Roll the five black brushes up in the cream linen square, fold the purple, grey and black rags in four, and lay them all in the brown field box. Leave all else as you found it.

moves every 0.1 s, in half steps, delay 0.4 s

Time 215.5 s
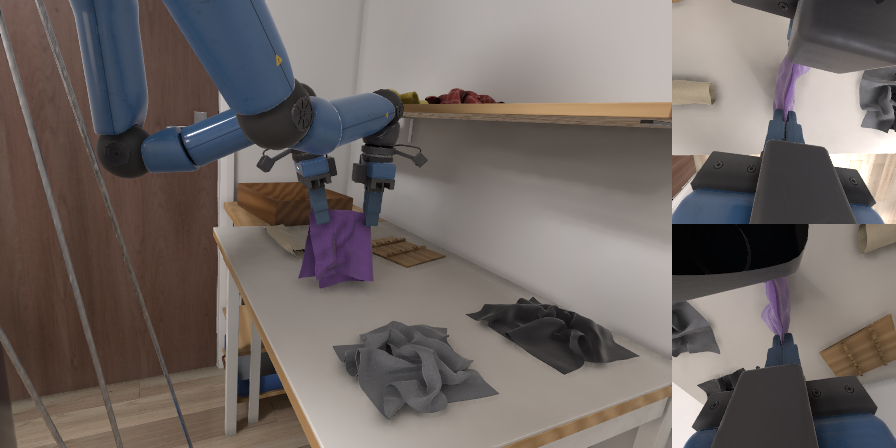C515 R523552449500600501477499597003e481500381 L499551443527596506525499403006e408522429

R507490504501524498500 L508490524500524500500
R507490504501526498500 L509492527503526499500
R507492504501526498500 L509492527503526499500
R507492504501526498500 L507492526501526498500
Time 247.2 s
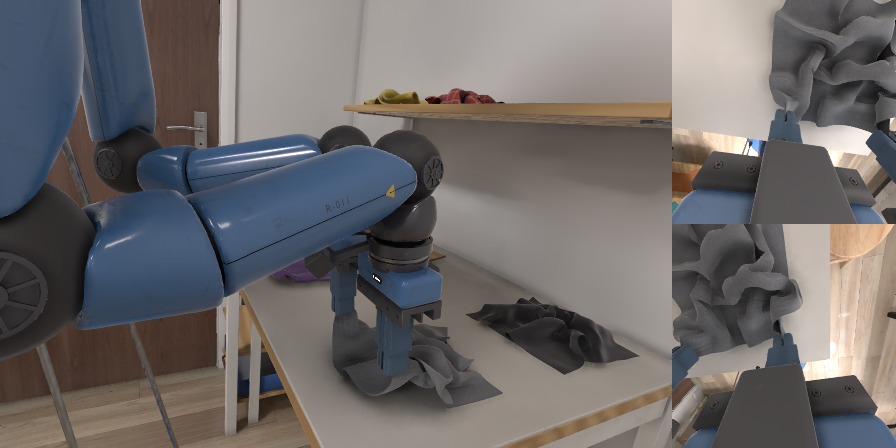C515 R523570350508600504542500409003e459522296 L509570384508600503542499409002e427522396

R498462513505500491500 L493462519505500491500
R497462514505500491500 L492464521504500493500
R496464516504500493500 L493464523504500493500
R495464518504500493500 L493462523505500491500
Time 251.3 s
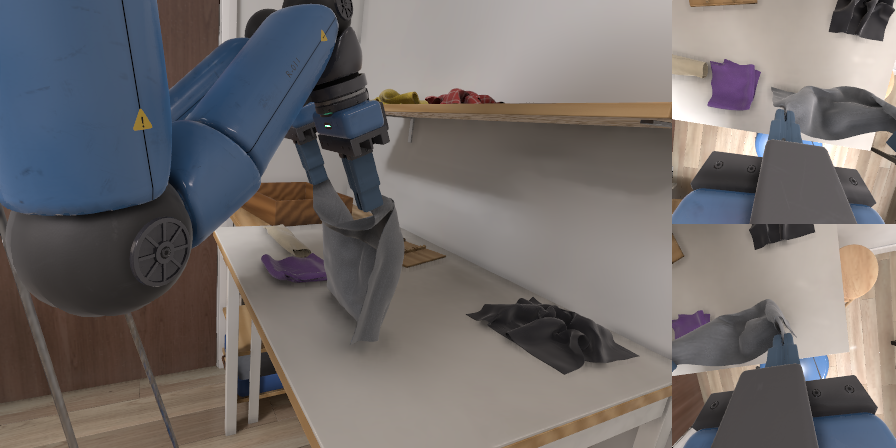C515 R515528376536592517542500409003e467522308 L496527418537591517542500409002e412522396

hold
hold
hold
hold
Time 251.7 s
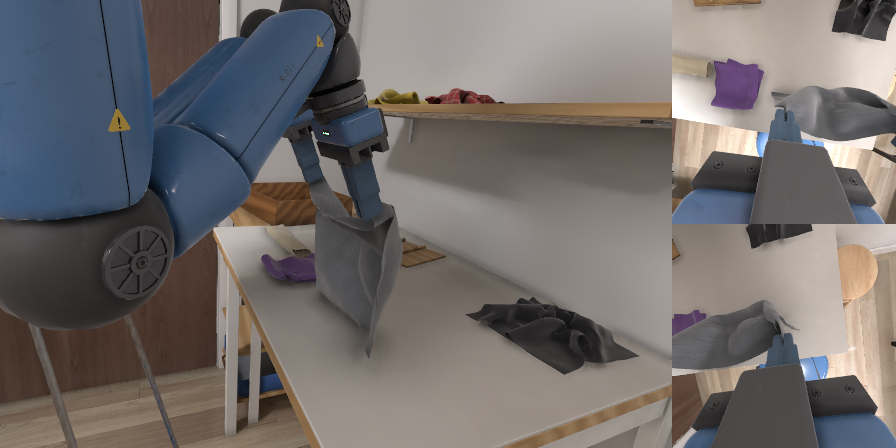C515 R515530374537591517542500409003e466522304 L494527420537591517543500410002e410522395

hold
hold
hold
hold
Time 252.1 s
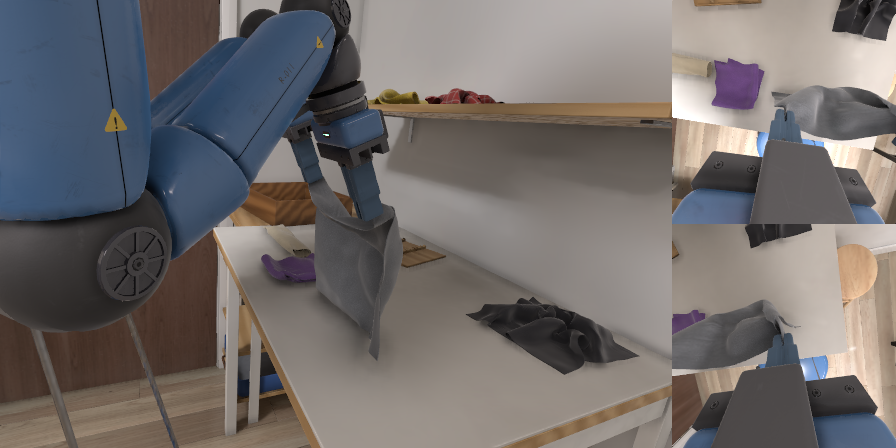C515 R515530374537591517542500409003e465522304 L494527420537591517543500410002e410522395

hold
hold
hold
hold
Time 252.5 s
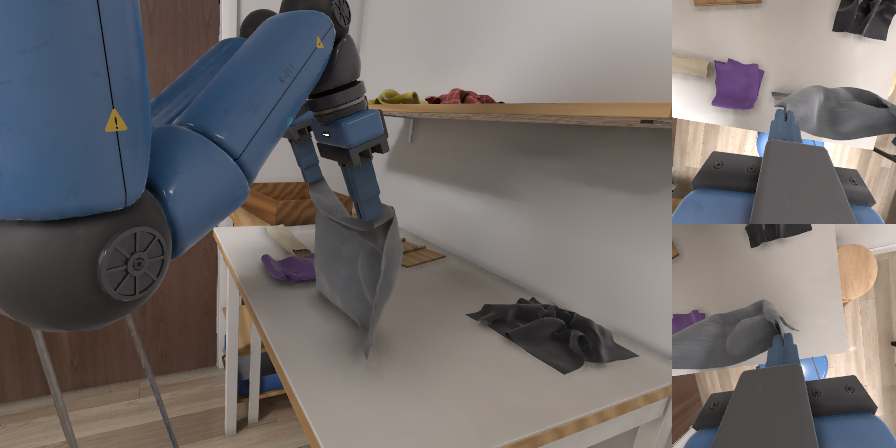C515 R515530374537591517542500409003e465522304 L494527420537591517543500409002e410522395

hold
R500496500 L500496500
R500484500e500486500 L500484500e496484498
R500470500e499468497 L500470500e494468499
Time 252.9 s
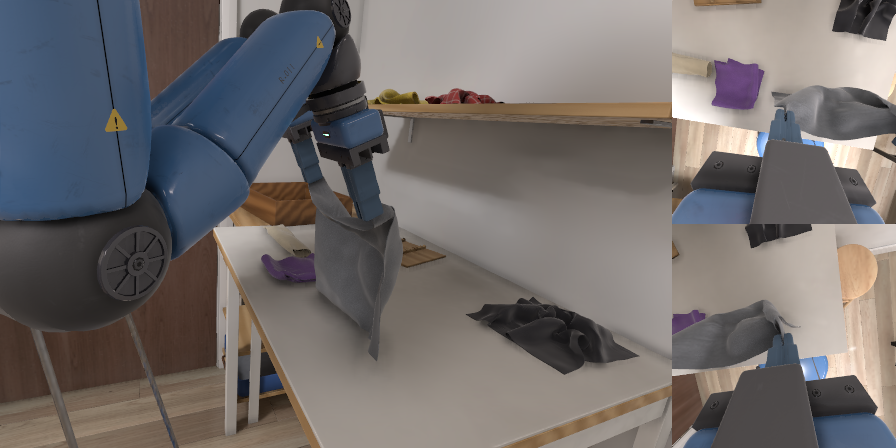C515 R515530374537591517542500409003e465522304 L494527420537591517543500409002e410522395

R498462499e499458497 L500462500e494458499
R498466499e499464497 L498464499e496462498
R500476500e500476500 L498476499e496476498
hold
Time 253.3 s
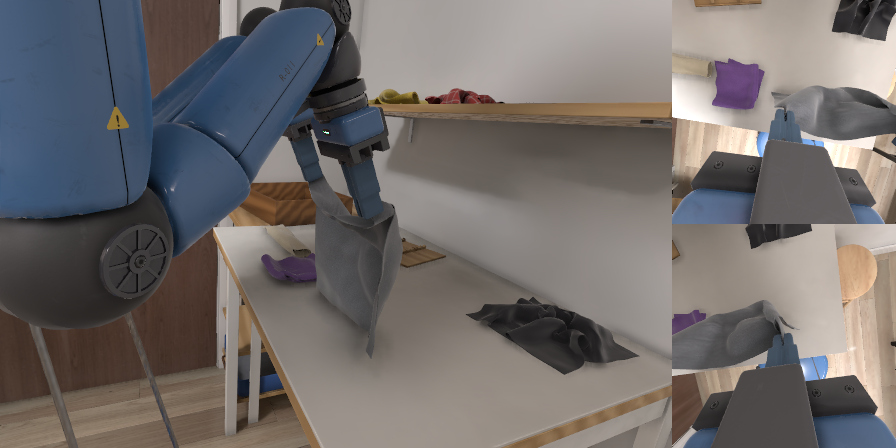C515 R515529374537591517542500409003e466521304 L494525420537591517543500409002e411521395

hold
hold
hold
hold
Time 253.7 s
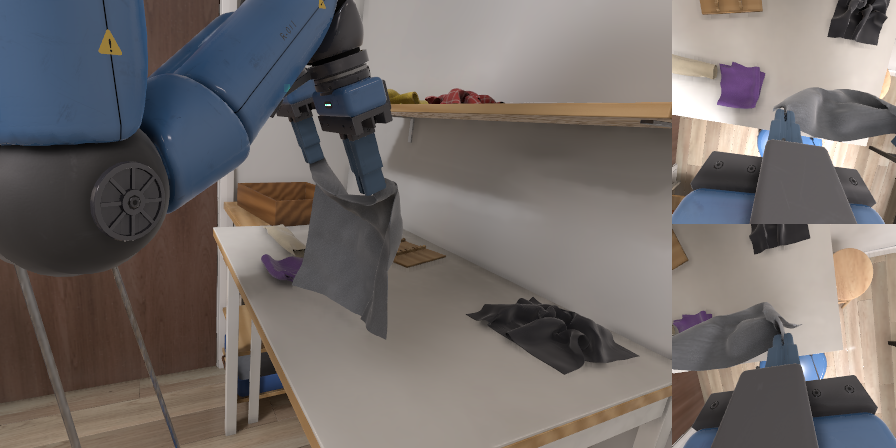C515 R515521374537591517542500409003e465513304 L493518420537591517543500410002e410513395

hold
hold
hold
hold
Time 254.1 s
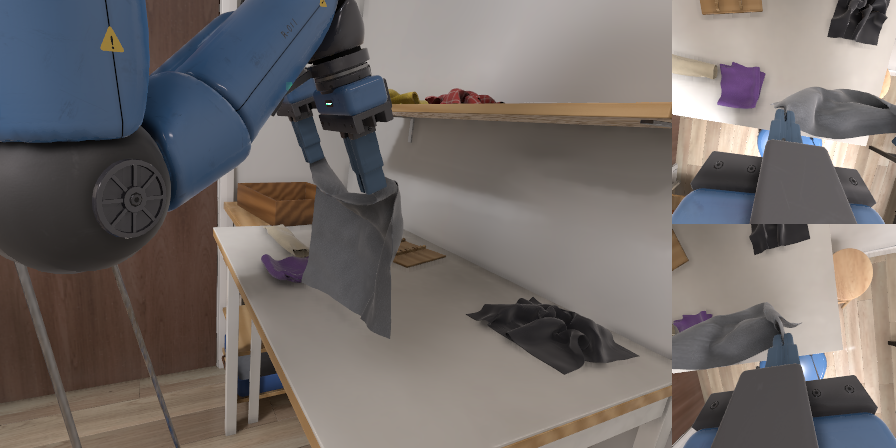C515 R515521374537591517542500409003e465513304 L494518420537591517543500409002e410513395

hold
hold
hold
hold
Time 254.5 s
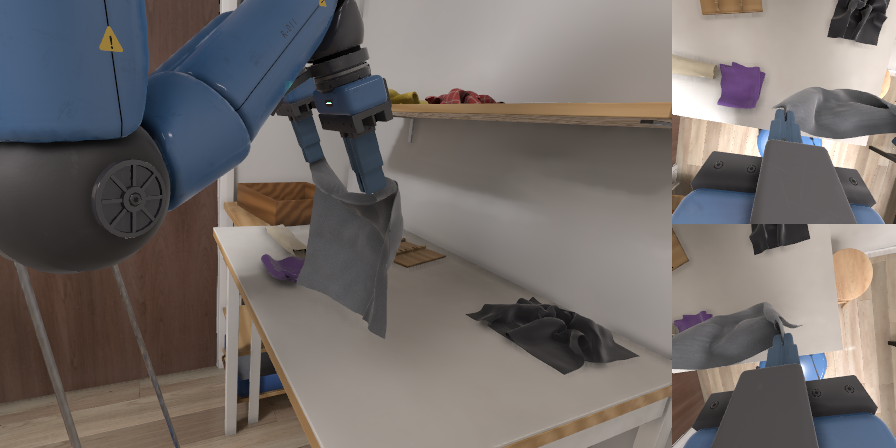C515 R515521374537591517542500409003e465513304 L493518420537591517543500409002e410513395

hold
hold
hold
hold
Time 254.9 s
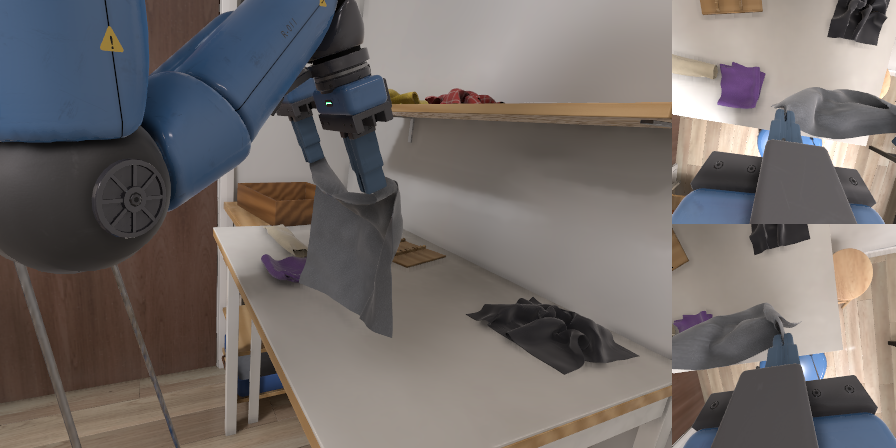C515 R515521374537591517542500409003e465513304 L493518420537591517543500409002e410513395

hold
hold
hold
hold
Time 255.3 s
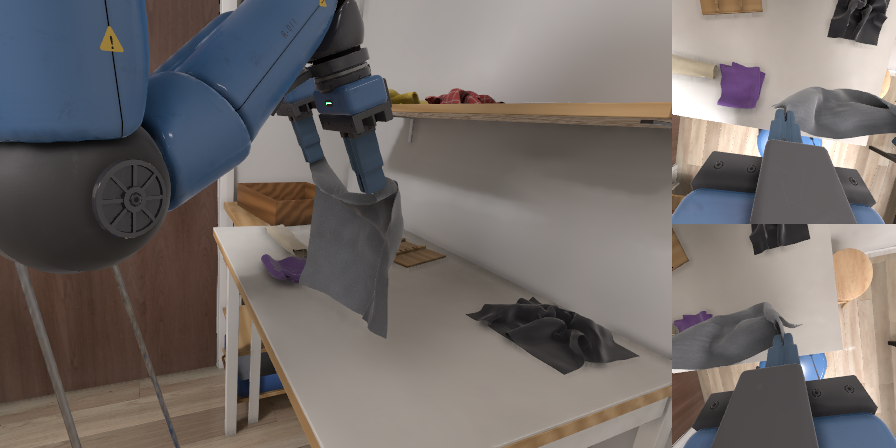C515 R515521374537591517542500409003e465513304 L493518420537591517543500409002e410513395

hold
hold
hold
R500504500 L500500500
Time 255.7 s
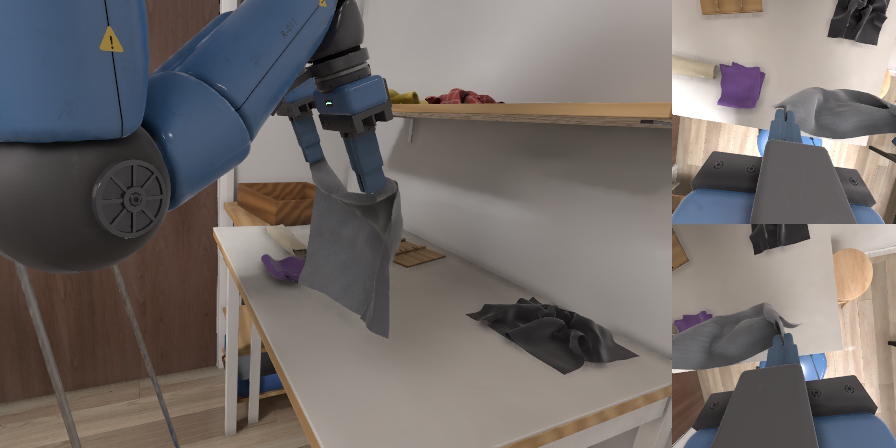C515 R515521374537591517542500409003e465513304 L493518420537591517543500409002e410513395

R500510500 L502502501
R501518498 L502504501
R501524498 L501506503
R502528501 L501510503
R502530501499500502500 L504510502500502500500
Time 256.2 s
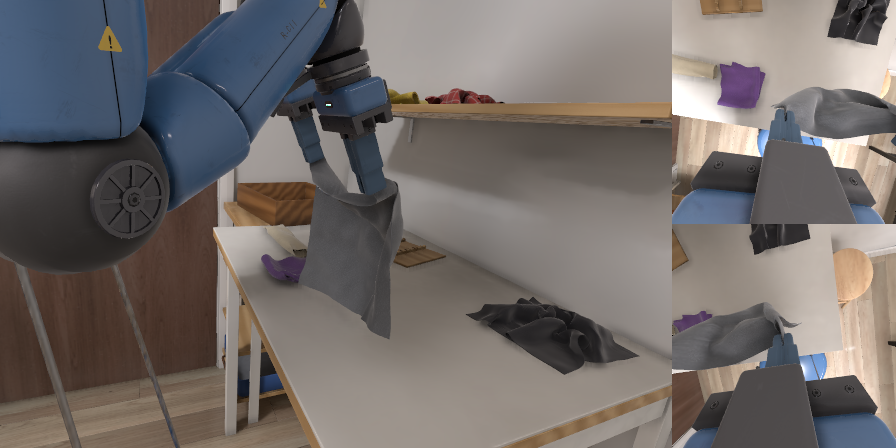C515 R515522374537591517542500409003e465513304 L494518420537591517543500409002e410513395

R502530501 L504510502499502502500
R504528500501500503500 L505512503
R506524501 L507514504499500502500
R508522502498500504500 L509516505498500504500
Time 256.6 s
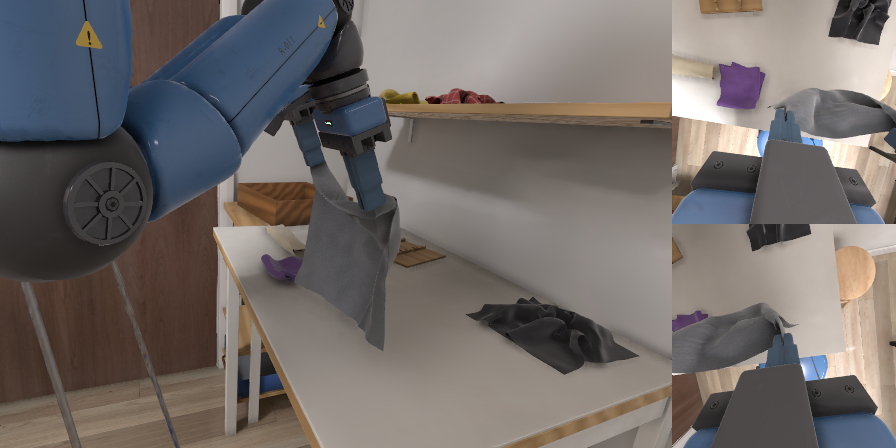C515 R515527374537591517542500409003e464513301 L494520420537591517542500409002e409513395

R511522505497500505500 L512520506497500505500
R514524507497500505500 L516522508497500505500
R518524509497500505500 L520524510497500505500
R520526510497500505500 L522526509497500505500
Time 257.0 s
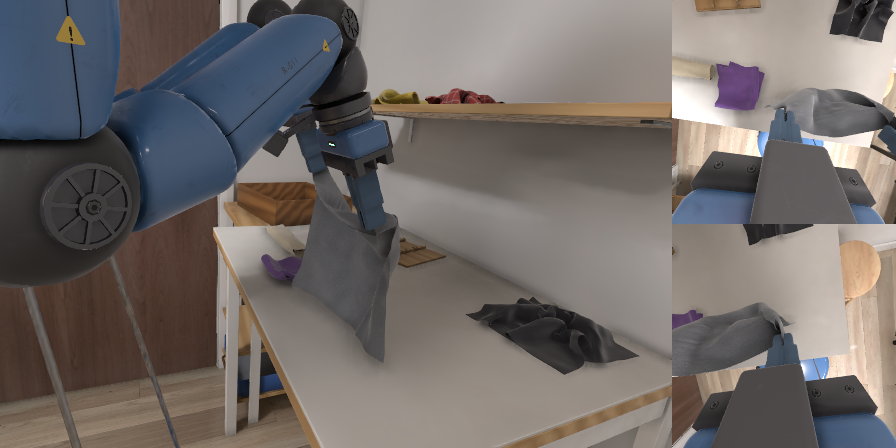C515 R516534374535592517542500409003e463513299 L495523421535592516542500409002e410513395

R522528509497500505500 L524528510499500506500
R528530512496500507500 L527530514498500508500
R530532515496500507500 L530532515496500507500
R535534515496500507500 L537534516496500507500
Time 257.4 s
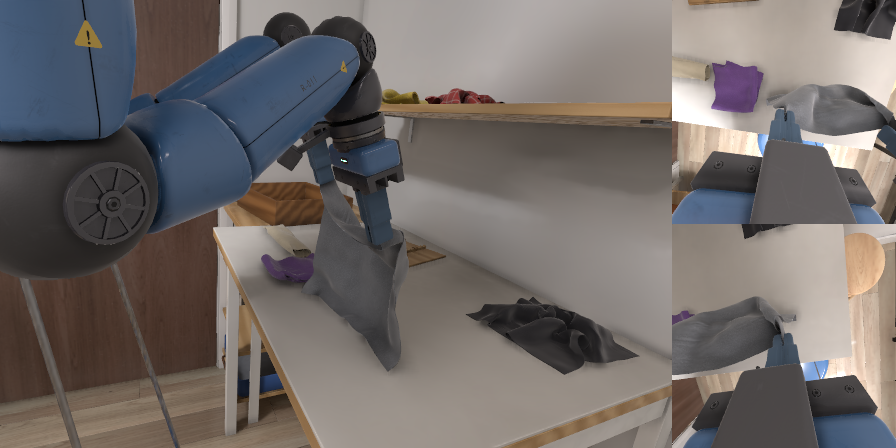C515 R520539376531594515542500409003e465513302 L499528423531594514542499409002e414513396

R538534517498500508500 L538536517496500507500
R538534517498500508500 L538536517496500507500
R538534517496500507500 L538536517496500507500
R538534517496500507500 L538534517496500507500
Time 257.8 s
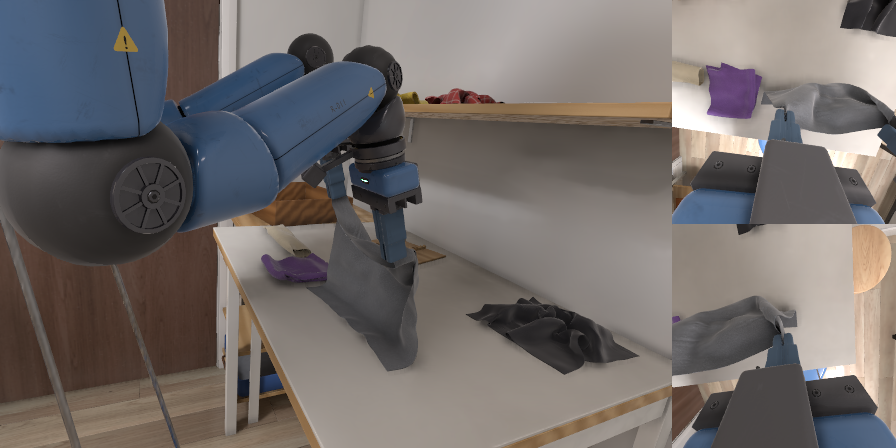C515 R526546378526596512542500409003e468513307 L506535426526596512542500409002e420513398

R537532516496500507500 L536534518496500507500
R536532518496500507500 L537534519497500505500
R539534520497500505500 L542536519497500505500
R544536520497500505500 L545538521498500508500
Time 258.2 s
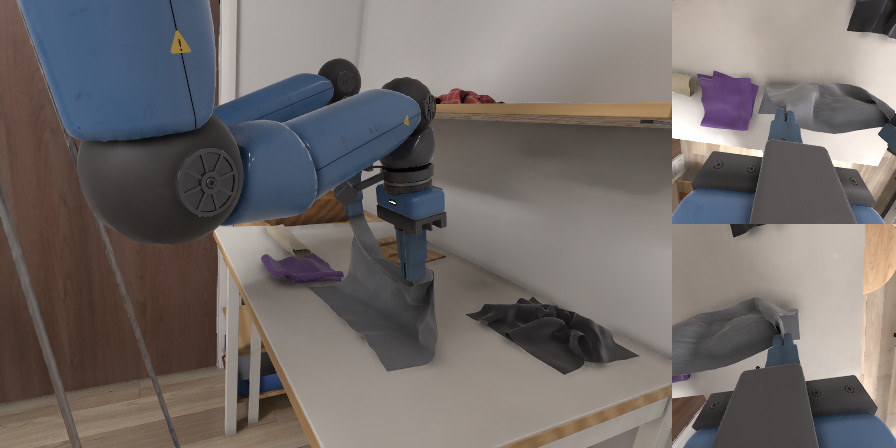C515 R535554382520598509542500409003e474512314 L514544430520598509542500409002e429513401

R544536520496500507500 L547538522498500508500
R545534521498500508500 L547538522497500505500
R544534520499500506500 L545538521497500505500
R538532517497500505500 L540534518497500505500
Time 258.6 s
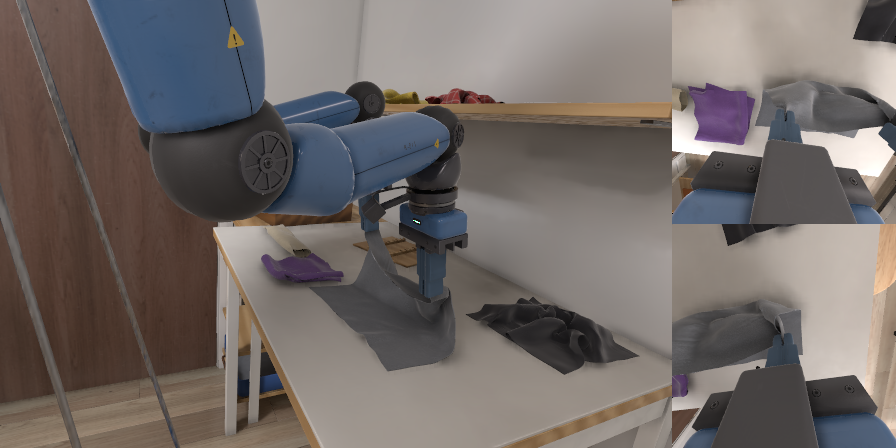C515 R542561386515599507542500409003e482509321 L522551433516599506542499409002e439511404

R531526514497500505500 L533530515497500505500
R521520511497500505500 L523526512497500505500
R511514505497500505500 L512522506497500505500
R502508501498500504500 L502518501498500504500
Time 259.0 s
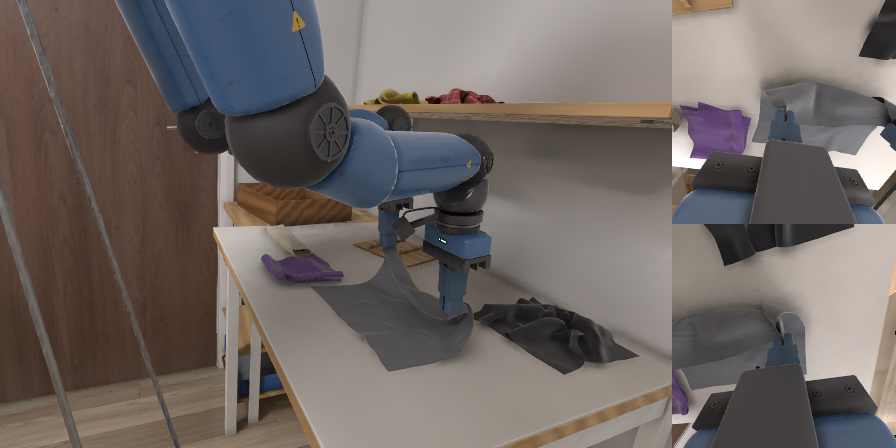C515 R552569391510599505542500409003e492503330 L532560438510599504542500409002e451506409

R495504497498500504500 L491514495498500504500
R488504494497500505500 L482512491498500504500
R482502491 L475510487497500505500
R480502490498500504500 L471510485
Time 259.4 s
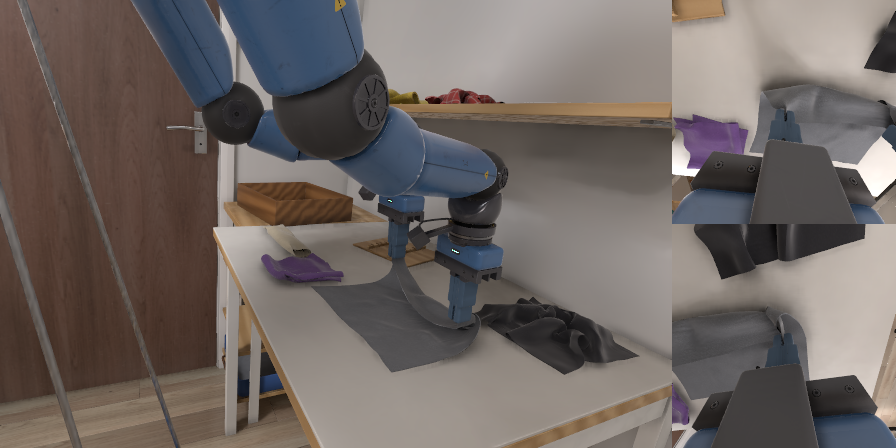C515 R557574393505600502543500409003e499497336 L538566441505600502542500409002e460502412

R479504489 L470508485498500504500
R478502491499500502500 L469510486
R478502491 L469512486
R477504488 L465514485
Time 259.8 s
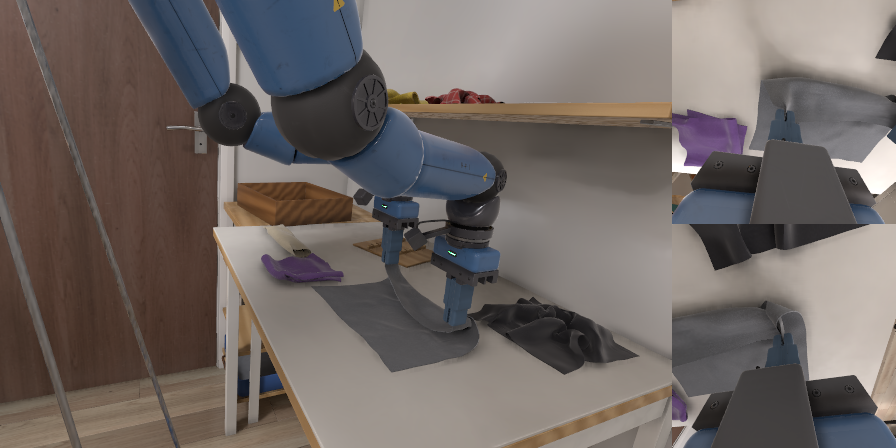C515 R554575392502600501543500409003e499497336 L534569439502600500542499409002e458502412

R475506487 L464514482
R474506489 L463514481
R474504489 L463514484
R476504490 L467514485
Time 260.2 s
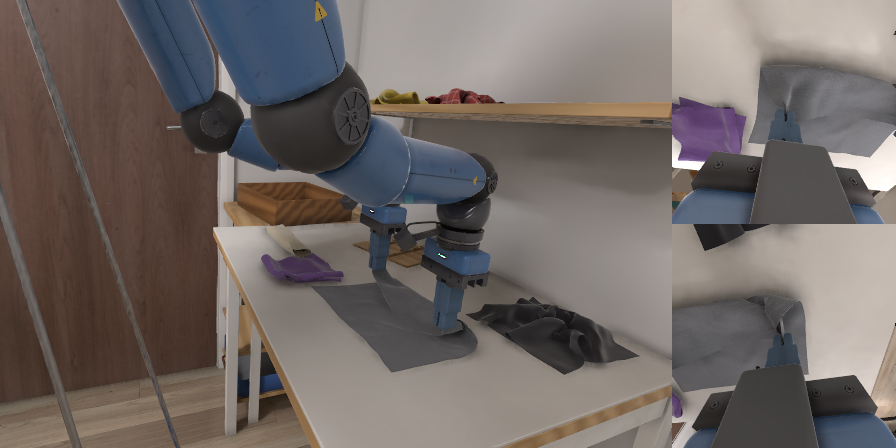C515 R550576390501600500543500409003e496500333 L528572436501600500542499409002e452506410

R482504491 L476510490
R489502495 L484506492
hold
L498500499
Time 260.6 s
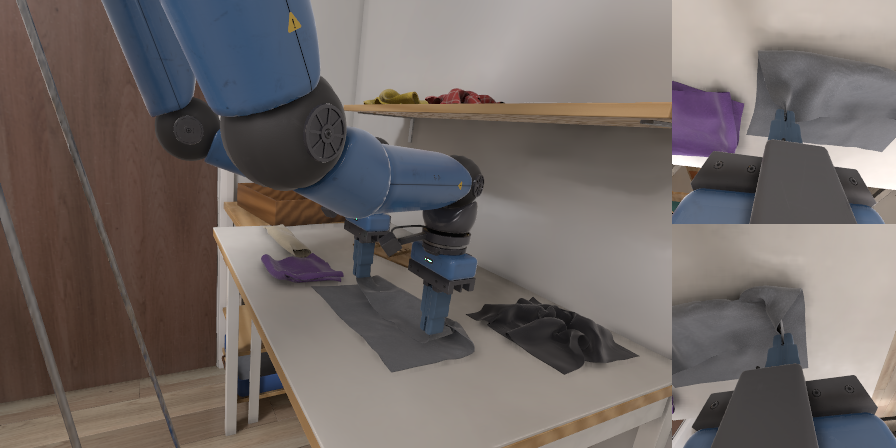C515 R544577387501600500543500409003e491504330 L519575432501600500542499409002e444509406

R500500500
hold
hold
R494500499 L494500499
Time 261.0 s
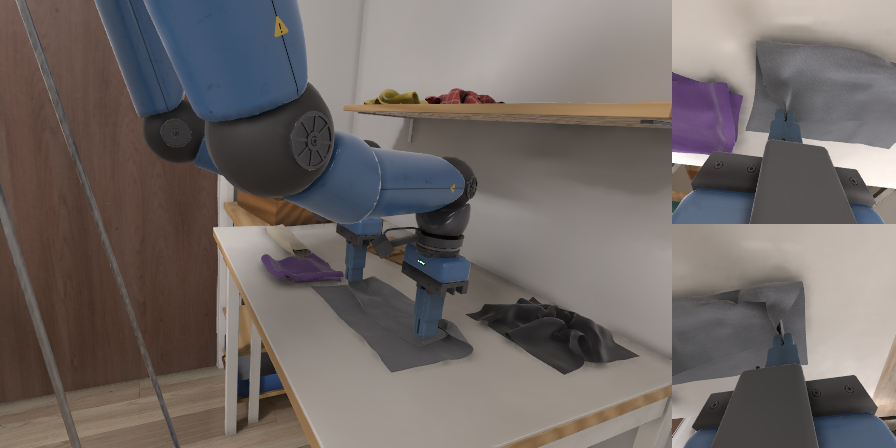C515 R542578386501600500543500409003e489505328 L516576430501600500542499409002e440510405

R487500495 L485502499
R478502491499502502500 L476506499502498501500
R471504490 L472508497
R470504489 L472506497
R471504490502500501500 L472506497
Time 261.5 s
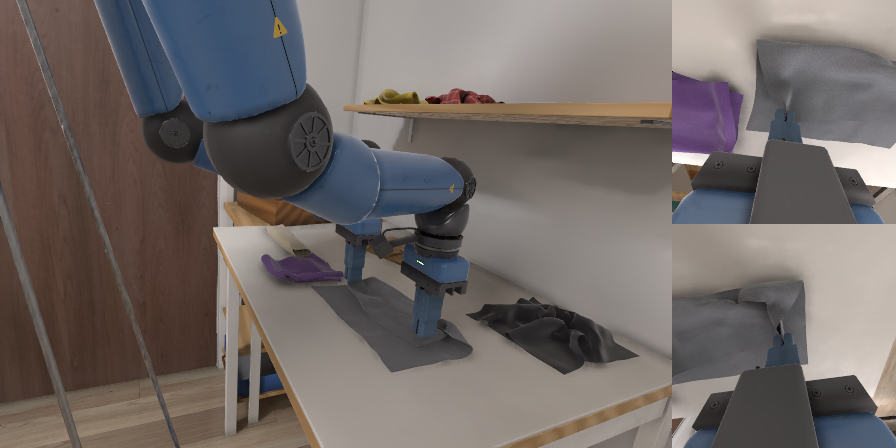C515 R541578386501600500543500409003e489505327 L515576430501600500542499409002e440510405

R475504492 L477508497
R479506494 L479508496
R481506493 L481508497
R481508493 L481508497
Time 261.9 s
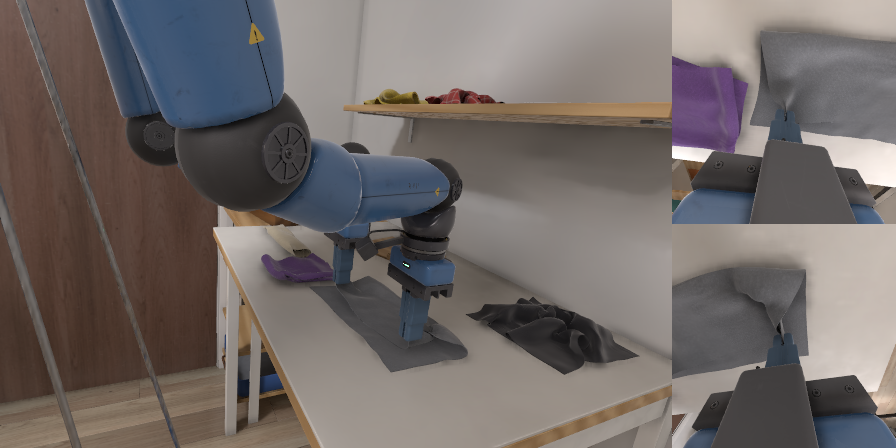C515 R535579384500600500542500409003e485507324 L509578430500600500543500410002e435512403

R483506494 L484508496
R485504495 L486508497
R488506496 L489506499
R492504498 L494502499
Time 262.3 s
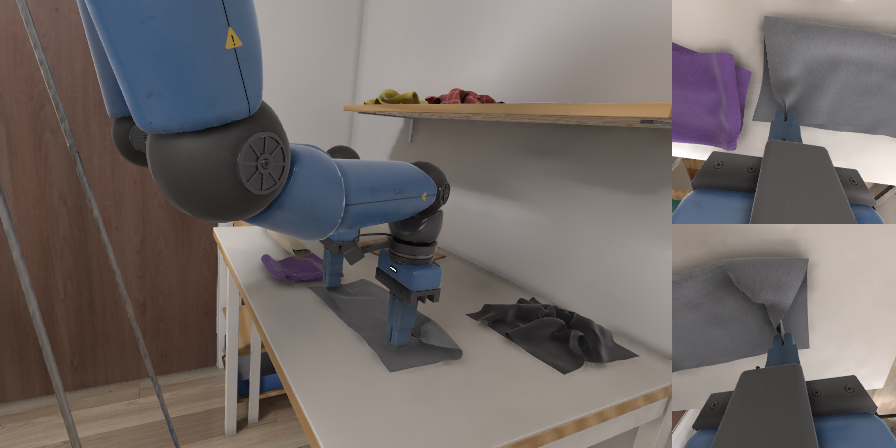C515 R531580382500600500542500409003e481509321 L505580429500600500543500410002e430512402

hold
hold
R500500500
hold
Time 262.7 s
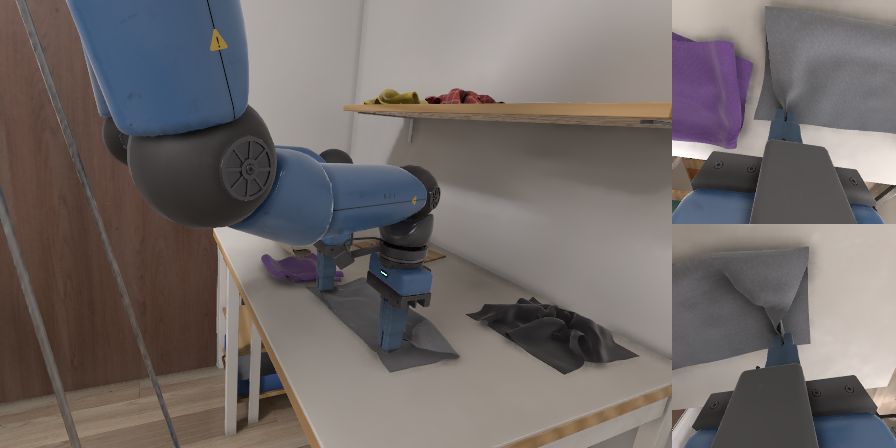C515 R528581381500600500542501409003e479510319 L502581429500600500543500410002e428513401

hold
R496502498 L498502499
R496504495 L496506500
R494506495498498499500 L494508499499500502500
R494506495498498499523 L494506499499502502520
R496506495 L496502500
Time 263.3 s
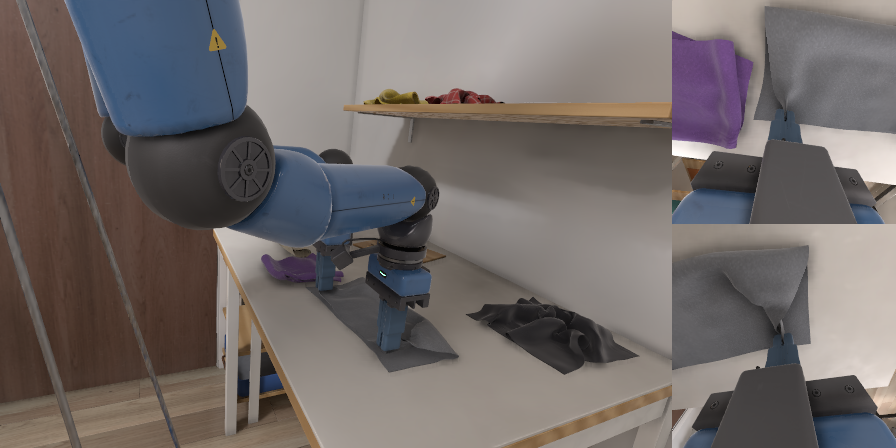C515 R527582381499600500542501409003e479510319 L502582429500600500543500410002e427513401

R499502497 L496502503500500500500
R502500496 L498502504
R503500495 L498502504
R503500495 L498500504
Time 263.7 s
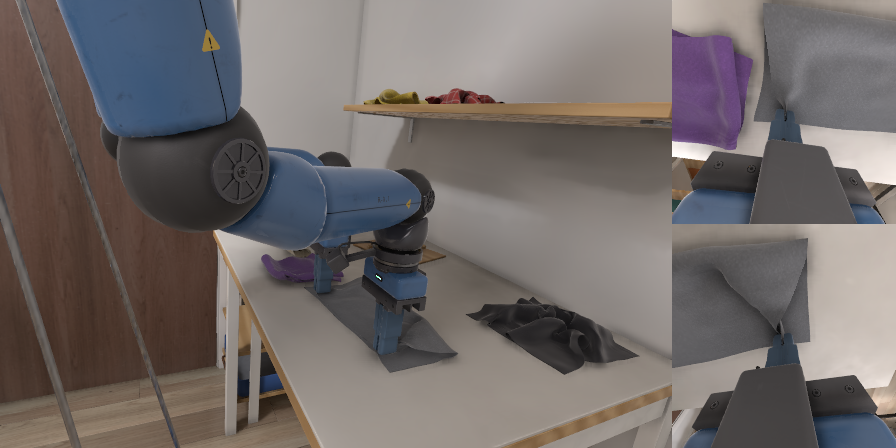C515 R526583380500600500543500410003e478510318 L501583429500600500542500409002e427513401

R503500495 L497498505
R502498492 L497498505
R503498490 L497500505
R505500491 L495500504
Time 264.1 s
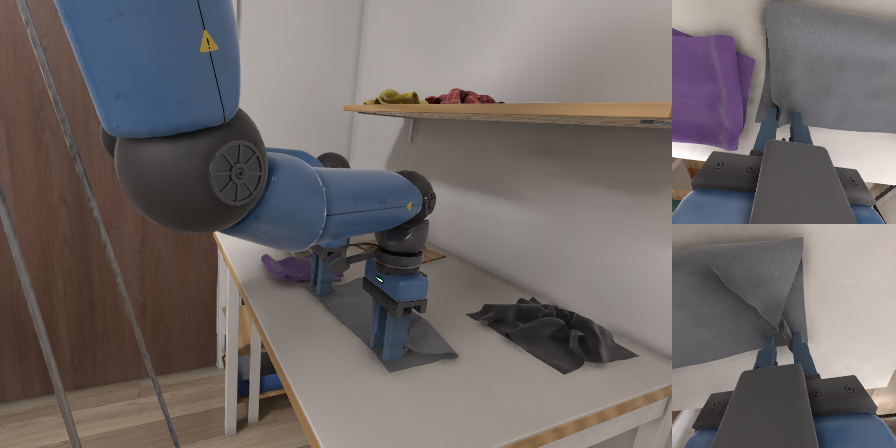C515 R527583379500600499543500410026e478510318 L500583429500600500542500409022e427513401

R505500491 L495498504
R504500488 L497498505
R505500487 L497498505
R505498487 L496498507
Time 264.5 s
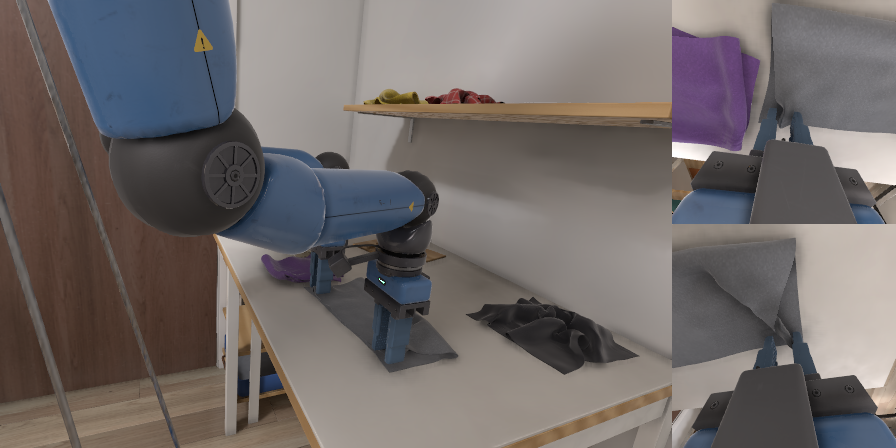C515 R527583377500600500542500409026e477511317 L500583431500600500542500409022e427513401

R505498485 L496496507
R505498485 L496494507
R505498485 L496494507
R506498483 L496494507
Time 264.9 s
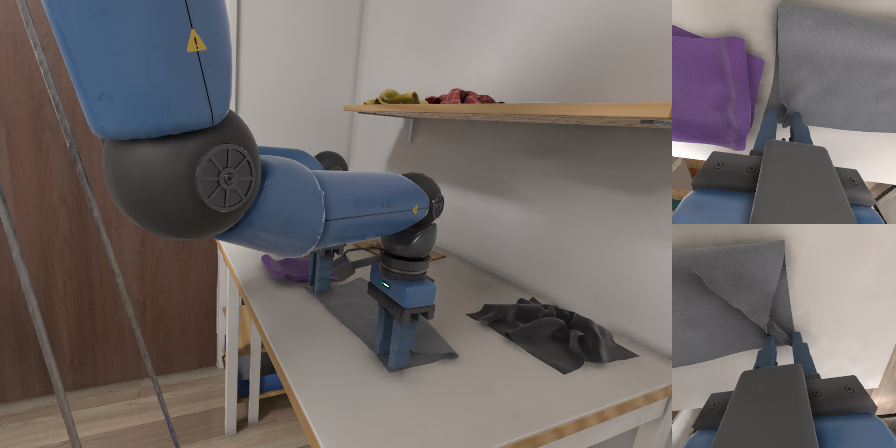C515 R528583375500600500543500409026e477511315 L499583432500600500542500409022e426513401

R506496483 L495492506
R507490486 L495488504
R507486486 L496484503501500498500
R508480484 L496478500
